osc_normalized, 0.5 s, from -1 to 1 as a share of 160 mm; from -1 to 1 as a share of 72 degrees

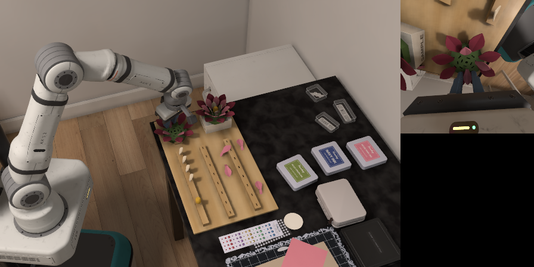R 425 319 48, -20 18 -96, -67 -75 0, 20. Base. Camera 642 -741 1258, -7 64 -76, 100 9 -2

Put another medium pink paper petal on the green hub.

[-0.001, 0.000, -0.003, 0.000, 0.001, 0.007, 0.37, 0.000, 0.000, 0.000]
